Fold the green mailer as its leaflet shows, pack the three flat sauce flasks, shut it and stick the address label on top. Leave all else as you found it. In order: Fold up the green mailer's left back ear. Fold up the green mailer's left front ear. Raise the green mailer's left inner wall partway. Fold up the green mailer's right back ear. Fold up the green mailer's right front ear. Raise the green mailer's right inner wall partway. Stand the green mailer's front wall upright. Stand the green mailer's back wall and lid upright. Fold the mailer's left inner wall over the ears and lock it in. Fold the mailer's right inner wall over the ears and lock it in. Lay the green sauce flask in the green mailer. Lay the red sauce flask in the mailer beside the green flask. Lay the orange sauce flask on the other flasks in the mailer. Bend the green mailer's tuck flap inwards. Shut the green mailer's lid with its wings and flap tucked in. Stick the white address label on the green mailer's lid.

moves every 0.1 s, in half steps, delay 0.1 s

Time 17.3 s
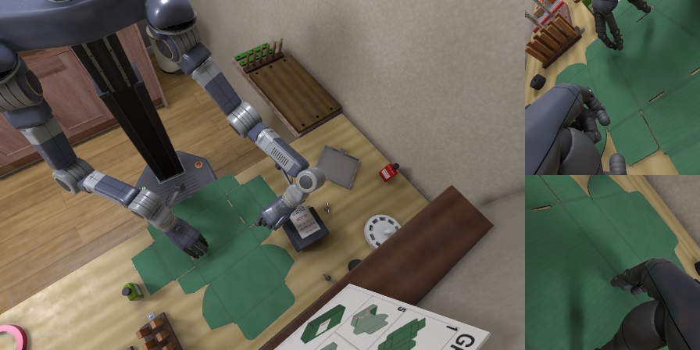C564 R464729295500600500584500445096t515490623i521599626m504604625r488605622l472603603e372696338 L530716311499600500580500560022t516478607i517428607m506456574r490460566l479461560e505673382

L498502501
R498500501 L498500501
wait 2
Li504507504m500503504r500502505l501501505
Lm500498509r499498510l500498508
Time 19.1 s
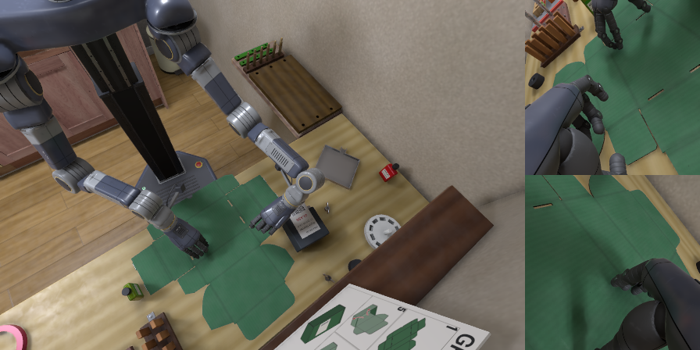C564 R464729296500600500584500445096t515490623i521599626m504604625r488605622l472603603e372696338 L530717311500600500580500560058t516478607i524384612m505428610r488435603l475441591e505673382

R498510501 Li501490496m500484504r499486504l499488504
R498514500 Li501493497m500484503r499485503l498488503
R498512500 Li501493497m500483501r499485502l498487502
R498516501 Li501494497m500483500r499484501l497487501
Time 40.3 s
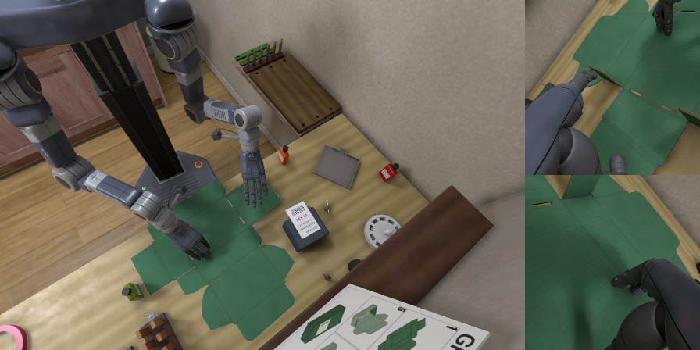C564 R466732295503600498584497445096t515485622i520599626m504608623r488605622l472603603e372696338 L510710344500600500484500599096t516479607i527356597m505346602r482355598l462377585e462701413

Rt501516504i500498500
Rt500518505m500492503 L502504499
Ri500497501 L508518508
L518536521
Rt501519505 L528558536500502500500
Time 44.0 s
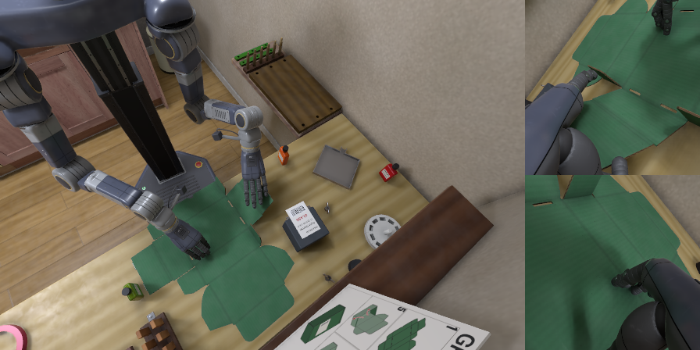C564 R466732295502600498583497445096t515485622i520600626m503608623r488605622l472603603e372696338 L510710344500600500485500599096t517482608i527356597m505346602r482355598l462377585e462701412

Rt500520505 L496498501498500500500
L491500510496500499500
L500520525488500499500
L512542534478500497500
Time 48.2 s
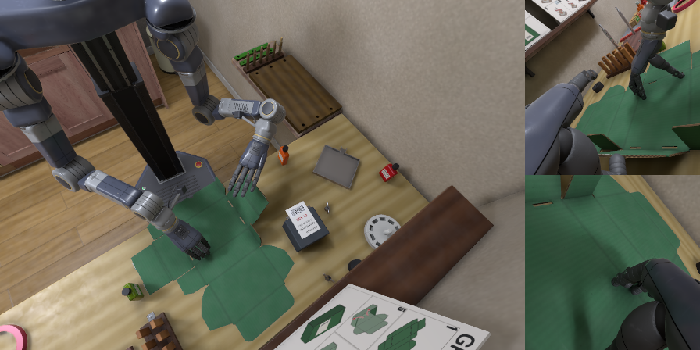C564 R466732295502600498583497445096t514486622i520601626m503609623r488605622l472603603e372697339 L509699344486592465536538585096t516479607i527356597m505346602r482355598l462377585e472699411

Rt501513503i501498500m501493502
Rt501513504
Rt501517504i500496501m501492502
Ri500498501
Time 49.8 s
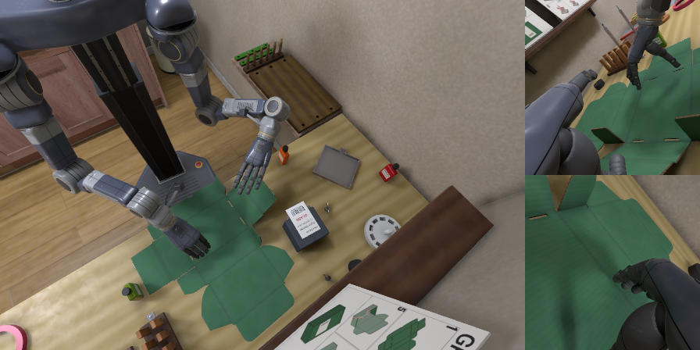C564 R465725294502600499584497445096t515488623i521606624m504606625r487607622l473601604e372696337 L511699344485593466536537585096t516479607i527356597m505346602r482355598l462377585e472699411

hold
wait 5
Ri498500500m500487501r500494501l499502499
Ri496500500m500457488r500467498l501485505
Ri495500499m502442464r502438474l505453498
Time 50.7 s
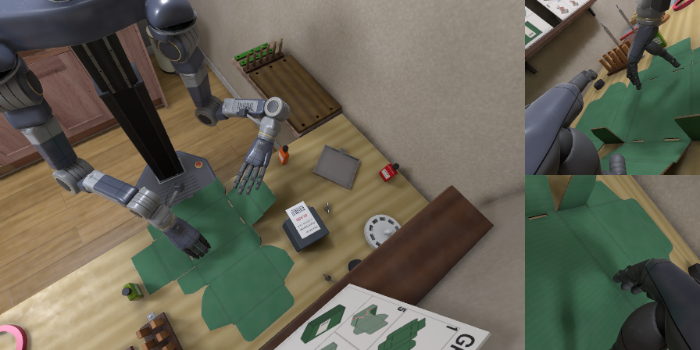C564 R465725294502600499584497445094t515488623i519606624m504588624r487596623l473598606e372696337 L511699344485593466536537585096t516479607i527356597m505346602r482355598l462377585e472699411

Ri496500500m502456455r502445453l507439472
Rm502480466r503469452l504457453
Rm501495485l502486460
Rm500498493r500499491l500500480
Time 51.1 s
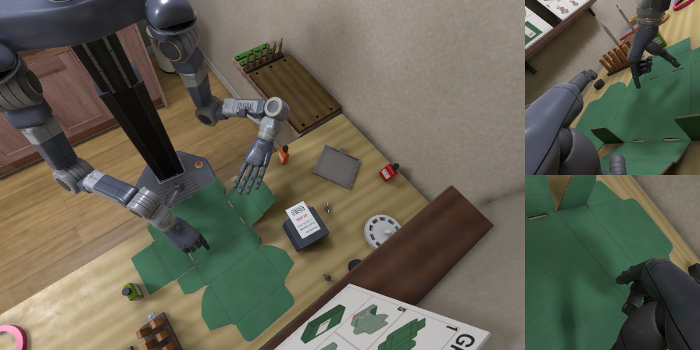C564 R465725295502600499583497445072t515488623i515606623m506544579r490540572l478538567e372696337 L511699344485593466536537585096t516479607i527356597m505346602r482355598l462377585e472699411

Rm500500495l501500496
Rr501500498l501500498
Rl501500498
Rr500500498l500501497
Rr500500498l500500499
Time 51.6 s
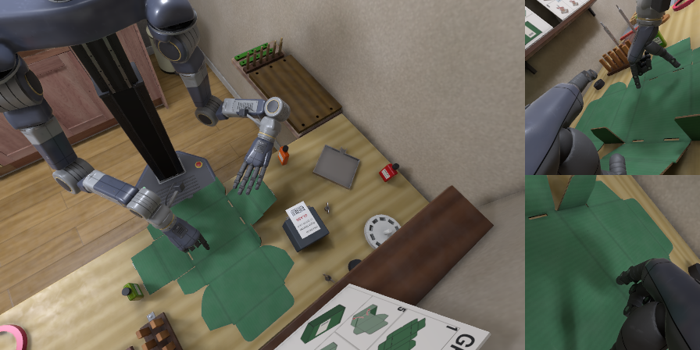C564 R465725294502600499584497445072t515488623i515606624m506544574r490540568l479539560e372696337 L511699344485593466536537585096t516479607i527356597m505346602r482355598l462377585e472699411

Rr500500498
Lt502501503i499504505m500502502
Lt503508511i497515515m499508508r501504504l500500501
Rl500501500 Lt499519516i496525521m499524517r503513512l502503504
Lt497528513i496531521m499537519r504527519l506510511
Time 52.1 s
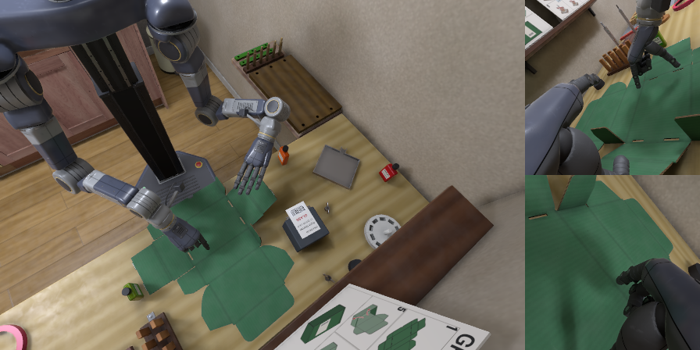C564 R465725294502600499584497445072t515488623i515606624m506544574r490540567l479539560e372696337 L511699344485593466536537585096t519487621i524370610m504356611r483360603l462377586e472699411

Lt498524503m500537514r504527516l508512512
Lt498514497i498514507r503522511l507514512
Lt500507498m500510502r502513505
Lt499503499l502506504
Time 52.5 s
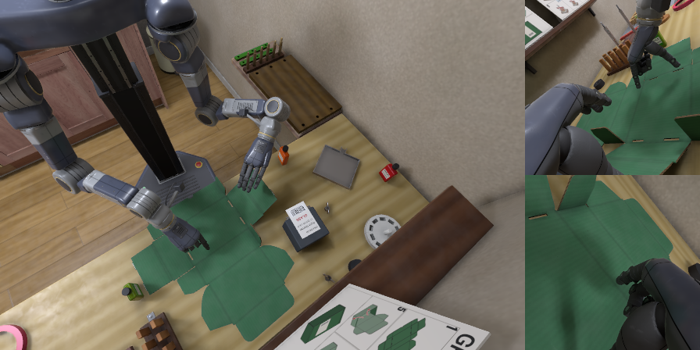C564 R465725294502600499584497445072t515488623i515606624m506544574r490540567l479539560e372696337 L511699344485593466536537585096t516511623i521393624m504393625r487390620l471393601e472699411

hold
hold
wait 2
R498498500t501504501i500495501 L498500491500504498500t500496501i500502501m500502500r500503500l501502501
R499496496500498500500t501515502i500484502 L499500477503508495500t500486501i500510501m500510500r500511500l501508504
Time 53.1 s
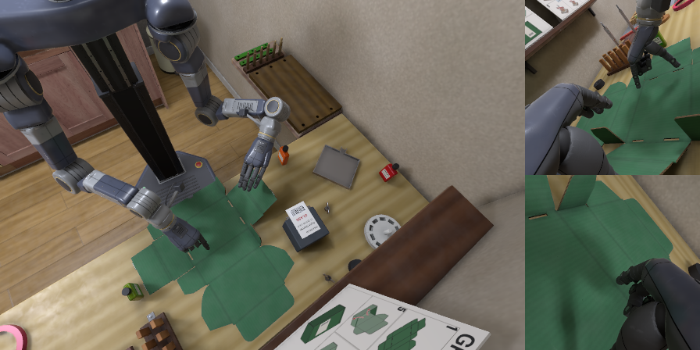C564 R465725294502600499584497445072t515488623i515606624m506544574r490540567l479539560e372696337 L511699344485593466537537585096t515512623i521395625m504393625r488393621l471395602e473699411

R498492489500494500500t501517499i500483498 L502502459507514489500t500484501i500512501m500512500r500513500l501509505
R496488483500492500500t500514495i500486493 L504504443510520486500t500487500i500511500m500512500r500513500
R496484476500488500500t499511488i500487483 L506504434510524484500t500488500i500510500m500512500r500513500l500505503
R496482472500486500500t500511484i501489485 L504504431509524482500t500487500i500510500m500512500r500513500l500508503
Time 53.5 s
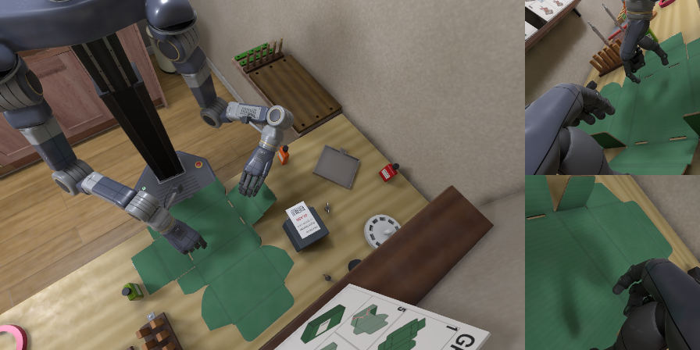C564 R465723292502600499586497449043t516506621i515585620m506544574r490540567l479539560e373695334 L512700334489596473550529582072t515495624i521409626m504407625r488408621l473404607e483696405

R495480470500484500500t501511488i501490491 L505504429509524482500t500486500i500510500m500512500r500513500l500511502
R495478470500484500500t500504497i500499499r500501499l500500499 L504504431511524482500t500489500i500510500m500512500r500512500l500513501
R495478468500484500500t500511496i501491496m500500498r500500498l500500498 L503504431511524482500t500491500i500511500m500512500r500512500l500510500
R495478468500482500500t500504498i500498499m501500500r500500499l501500500 L503504431509524482500t500492500i500512500m500512500r500512500l500510500
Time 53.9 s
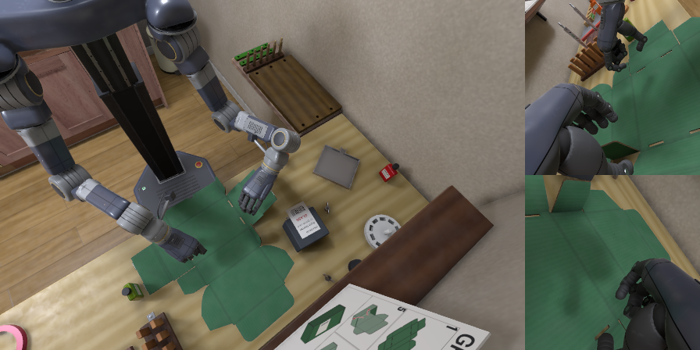C564 R465719285502600499592498460027t516517609i516575609m506544574r490540566l478539560e374692328 L514702318498598482567515572043t515480624i521422626m504422625r488424621l473419610e494688395

R495478468500482500500t500507496i501493497m500500499r500500499l500500499 L504506435508524483500i500509500m500509500r500506500l500508500
R495478468500484500500t501499500i500502502m500500501r500500501l500500501 L504510441508520485500t500490498i500507499m500503499r500504500l500509500
R495478468500484500500t500502500i500496500m500500499r500500499l500500499 L501518461505514489500t500499500i500505500m500503500r500502500l500501500
R495478468500484502500t500498501i499503501m500500501r500500501l500500501 L501526480501508494500t500495499i500506499m500503500r500503500l500505500
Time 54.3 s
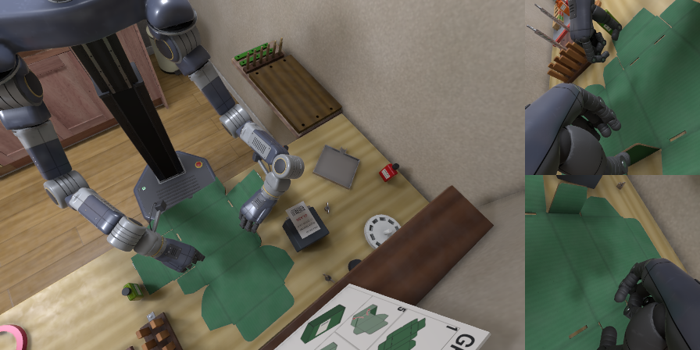C564 R464715277502600499596498472018t516523606i517570607m506544574r490540566l479539559e375687321 L515704305507599488580502561023t515471624i521433625m504432625r488433621l473429610e500680385

R495478468500484502500 L500534492t502482494i500512496m500507498
R495478468500484500500 L500536498t500498499i500502499m500501499
R495478468500484500500 L500534500t501490497i500505499m500503499
R495478468500482500500 L500532500t499511503i500493502m500499501
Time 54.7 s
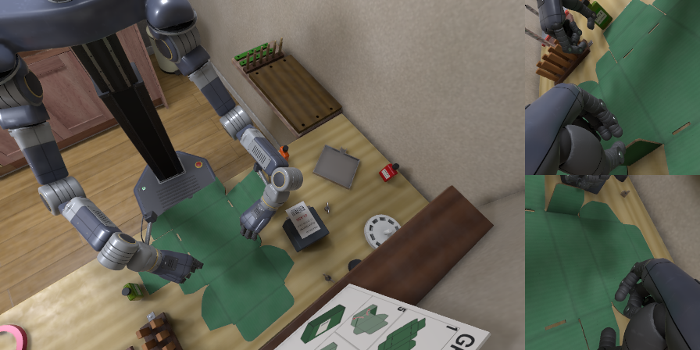C564 R464710270501600499599499484021t516522606i517572607m506544574r490540566l478539560e377681314 L516712303508599489581500559009t516462621i521441623m504436624r488435621l472433610e498681384

R495478470502482500500 L500528500t499508503
R495478470502484500500 L500524500m500499501
R495480470500486500500 L500522500
R496480472500486500500 L500522500
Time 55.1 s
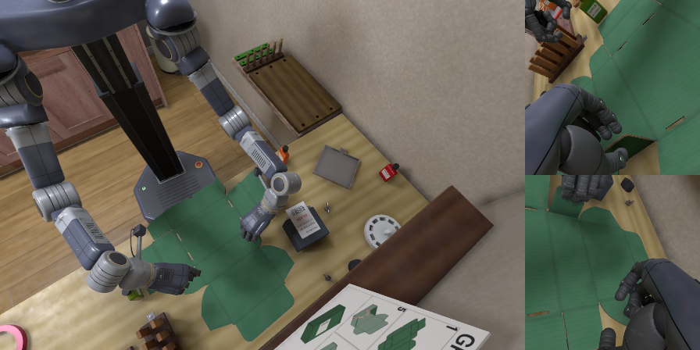C564 R463706263501600500600499497021t516522606i517572607m506544574r490540566l478539560e380674308 L516718302508599489581500559020t515470624i521436625m504436625r488435621l472433610e497682385

R497484477500488502500 L500520500
R498486483500490500500 L500518500
R497490489500492500500 L500514500
R497494495 L498508500
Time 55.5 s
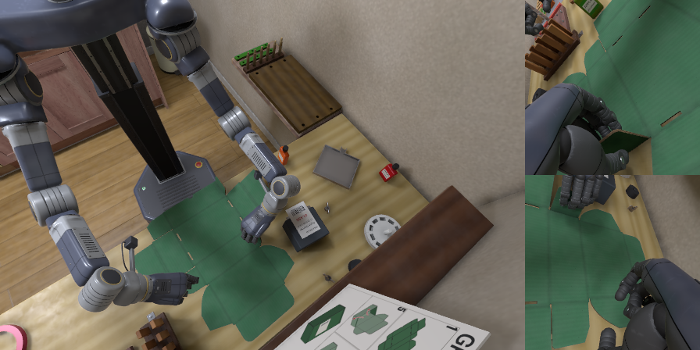C564 R463703257500600501600500506021t516522606i517572607m506544574r490540566l478539560e383669304 L517723302508599489581500559020t515471624i521436625m504436625r488435621l472433610e497682385

hold
R498498501
hold
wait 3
L497496505
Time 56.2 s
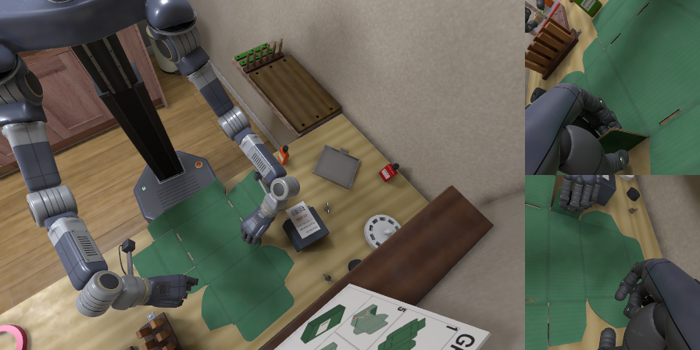C564 R463702257500600501600500507021t516522606i517572607m506544574r490540566l478539560e383668304 L517723302508599488581500559020t515471624i521436625m504436625r488435621l472433610e497682385

L496494507e505496505
Le507496504
hold
hold
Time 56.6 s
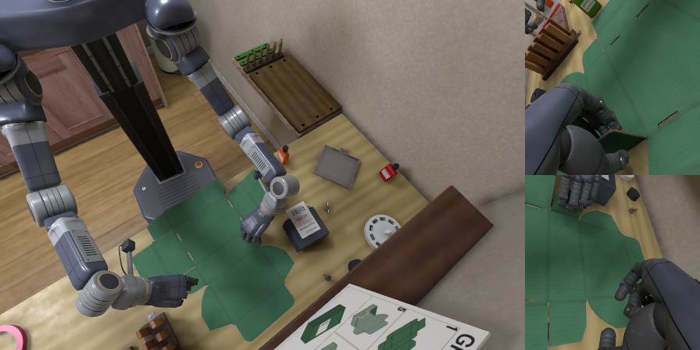C564 R462702257500600501600500507021t516522606i517572607m506544574r490540566l478539560e383668304 L516723302508599489581500559020t515471624i521436625m504436625r488435621l472433610e498682386

hold
Ri504493503m500497504r499498506l501499505
Rm499502509r499502510l500502508
Ri503492503m499504510r498502510l499501509
Ri502512504m499505511r499504510l498502509
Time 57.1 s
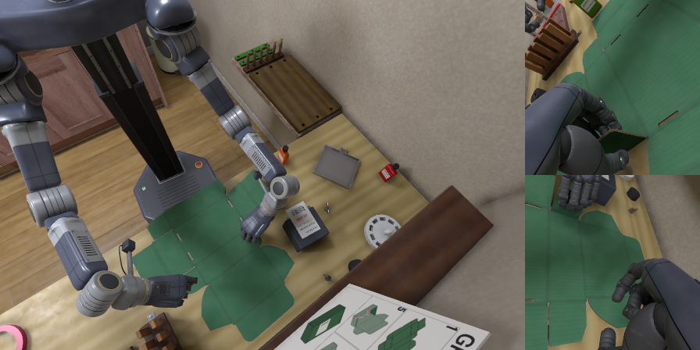C564 R463702257500600501600500507018t516522606i520566610m506543581r490540574l479540566e383668304 L516723302508599488581500559020t515471624i521436625m504436625r488435621l472433610e498682386

Ri501515504m500506510r499505510l498503509
Ri502516504m500507510r500506510l499505509
Ri502516502m500508510r500507510l500506508
Ri502517501m500509510r500508510l500507508
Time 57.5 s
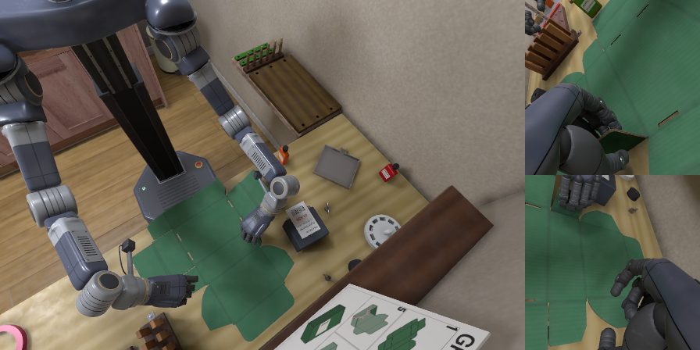C564 R463702257500600501600500507029t516522606i522581615m505551594r489546586l477544577e383668304 L516723302508599488581500559020t515471624i521436625m504436625r488435621l472433610e498682386

Ri501517499m500510509r500509509l499508508
Ri501517498m500512508r500510509l499508507
Ri501517496m500512508r499511508l499509507
Ri501517495m500513507r499512507l499510506
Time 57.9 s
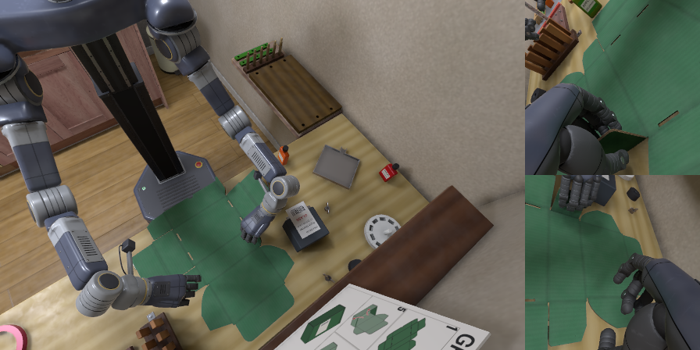C564 R463702257500600501600500507047t516522606i524604615m505564606r489557598l476553587e383668304 L516723302508599488581500559020t515471624i521436625m504436625r488435621l472433610e498682386

Ri501516494m500514506r499513506l499511505 Lt500495500i500503500m500504500r500503500l500505500
Ri501512495m500515505r499514505l499511504 Lt500494500m500505500r500504500l500506500
Ri501509497m500516504r499514504l498512503 Lt500494500i500504500m500505500r500504500l500506500
Ri500507498m499516502r499515503l498512503 Lt500495500i500504500m500505500r500504500l500506500
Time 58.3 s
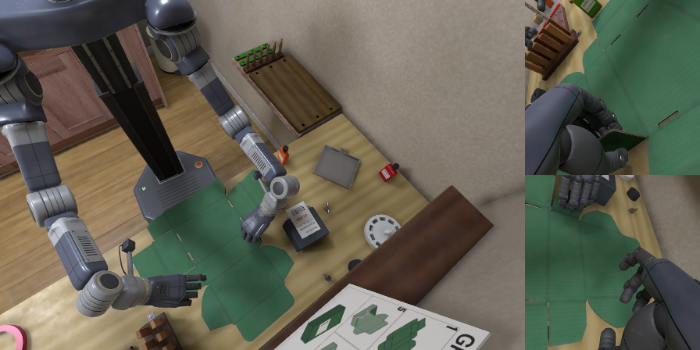C564 R463702257500600501600500507065t516522607i525623608m505582614r487574606l474567594e383668304 L516723302508599488581500559013t515466625i521438625m504440625r488438621l472438610e498682386

Ri500506498m499517501r499515502l498513502 Lt500495500m500505500r500504500l500506500
Ri500506498m500517500r499516501l498513501 Lt500495500i500504500m500505500r500504500l500506500
Ri501506497m500517498r499516500l497513499 Lt500495500i500504500m500505500r500504500l500505500
Ri501505497m500515498r499515499l497513498 Lt500497500i500504500m500503500r500504500
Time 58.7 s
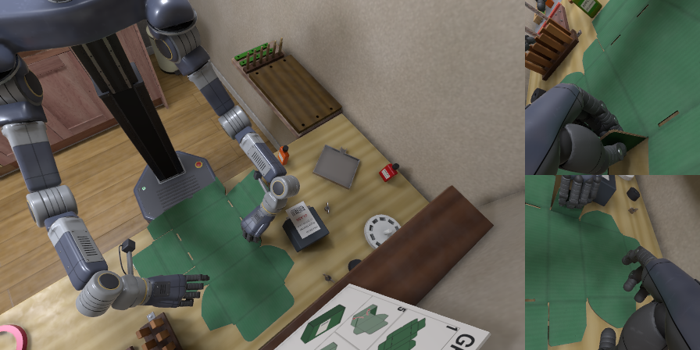C564 R463702257500600501600500507080t516522606i525631605m505604616r486593609l472583596e383668304 L516723302508599488581500559003t515461625i521442625m504445626r488443621l472445610e498682386

Ri501505497m500511499r499511499l497511498 Lt500500499i500504500m500500499r500504500
Ri500505497m500508500r500509500l498508499 Lt500500499i500504500r500504500
Rm500506500r500506501l499506500 Lt500497499m500502499r500504500
Ri500504497m500506500r500506501l499505500 Lt501488497i500502499m500504499r500501500l501502499
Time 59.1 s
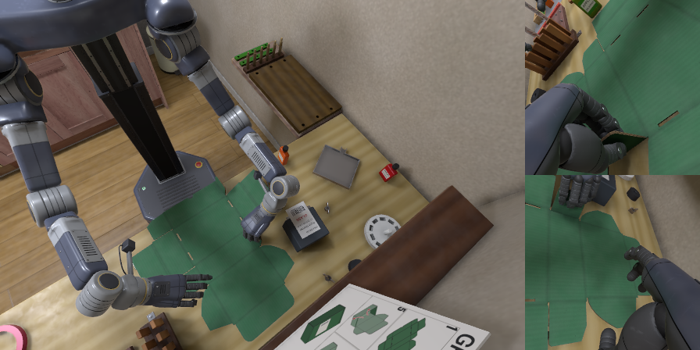C564 R463702257500600501600500507091t516522606i526638601m505618614r485608609l468596595e383668304 L516723302508599488581500559002t515462625i521447626m504445625r488447622l472447610e498682386

Ri500504497m500506500r500506501l499505500 Lt502479493i500505497m500506498r500501499
Ri501504496m500506500r500506500l499505500 Lt503474490i500509496m501506498r500503499
Rm500506500r499506500l499504500 Lt502477490m501506497l500501500
Rm500506500r499506499l499504500 L499494504i499511496m501507497r500503499
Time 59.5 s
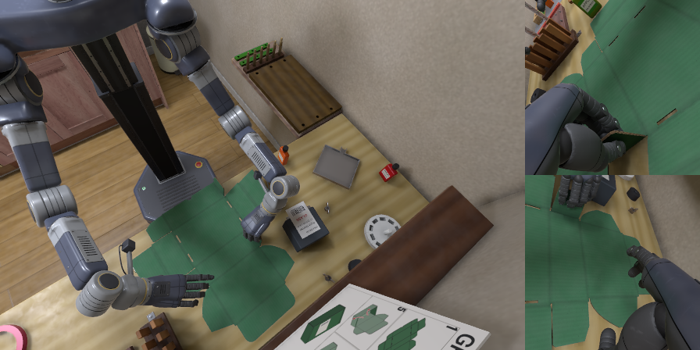C564 R463702257500600501600500507096t516522606i527643597m504626614r485616610l467603595e383668304 L516723302508599488581500559000t515459625i521446625m504447625r487448622l473449609e498682386

Rm500506499r499506499l499505499 L501490504r501504498
Rm500506499r500506499l499505499 L503484505t502479491
Rm500506498r500505499l499505498 L505478505
Rm500506498r500505499l499505498 L510478509
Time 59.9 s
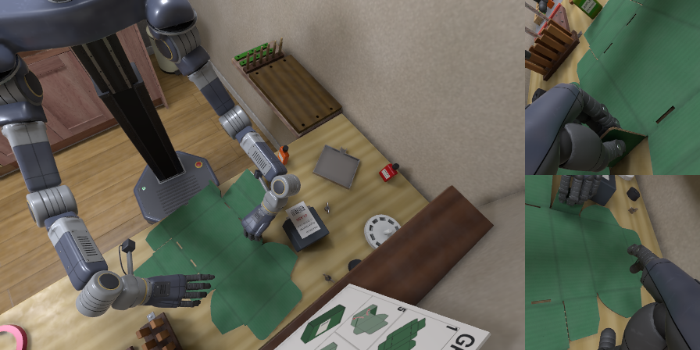C564 R463702257500600501600500507096t516522606i527643596m504634613r484624609l465609594e383668304 L517721303508599488581500559000t516459624i521445626m504447625r488449621l473450609e498682386

Rm500506498r500505499l499505498 L516482512
Rm500506498r500505498l499504498 L523486516
Rm500506497r499505498l499504498 L530492520
Rm500506496r499506497l499504497 L526496519
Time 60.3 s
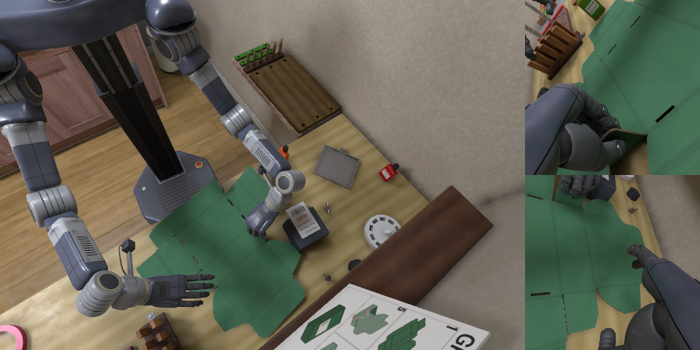C564 R462702257500600501600500507096t516522606i527643596m504642610r484630607l464615591e383668304 L521717305508599488581500559000t516459624i521446626m504447625r488449621l473450609e500680387

Rm500506496l499504498 L516498512
Rm500505496r500505497l499504497 L503500503
Rm500505496r500505497l499503497 L491500494500498498500
Rm500505496r500505497l499503497 L481504487
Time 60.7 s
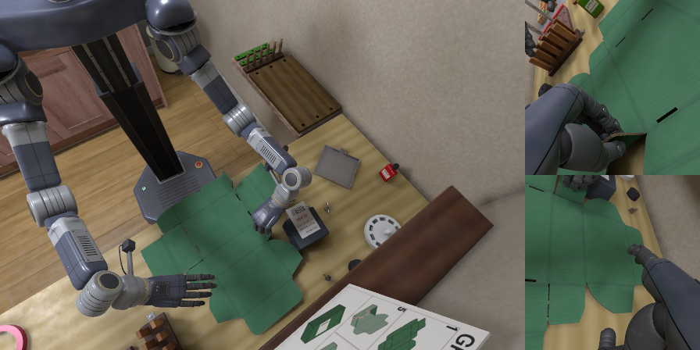C564 R463702257500600501600500507096t516522606i527643596m504649605r483637603l463620588e383668304 L524718307508599488581501559000t515460625i521447625m504447625r488448622l472450609e501680387

Rm500503497r500504497 L473508485
Rr499505496 L478514488
L489518495
L498516501
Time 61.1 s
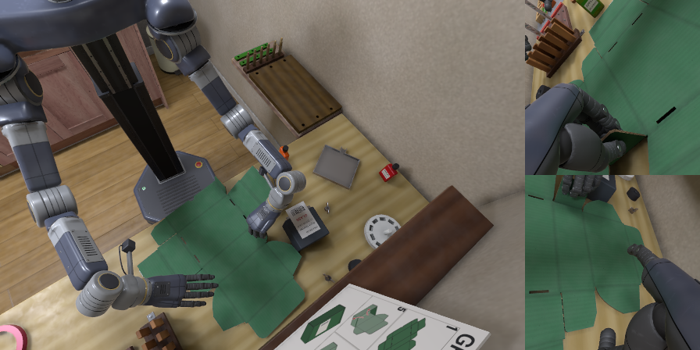C564 R463702257500600501600500507096t516522606i527643596m504653602r482644598l462623585e383668304 L520720304509599489581500559000t516459625i521446625m504447625r488449621l472450609e499681386

L499512504
hold
L500500502
Lt501478491i499511495m500507496r500501499
